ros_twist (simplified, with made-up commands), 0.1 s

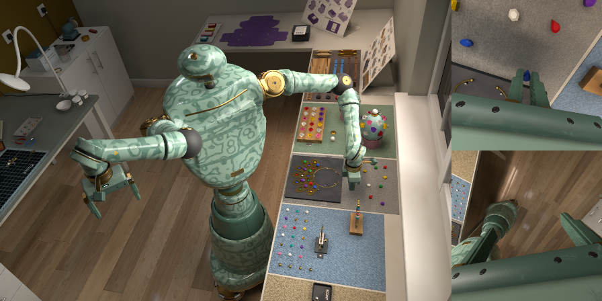R 362 -448 584, 0 0 -100, 0 -100 0, 110. L 329 446 48, 0 0 -100, 84 -54 0, 13. Base. Camera 1184 -343 1397, -70 21 -68, 43 89 -16

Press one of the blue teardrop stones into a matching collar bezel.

right_twist: {linear: {x: 0.000, y: 0.000, z: 0.000}, angular: {x: 0.00, y: 0.00, z: 0.00}}
right_gripper: {position: 0.110}
left_twist: {linear: {x: -0.171, y: -0.153, z: 0.046}, angular: {x: -0.02, y: 0.05, z: -0.13}}
left_gripper: {position: 0.000}
cmd_vel: {linear: {x: 0.000, y: 0.000}, angular: {z: 0.00}}
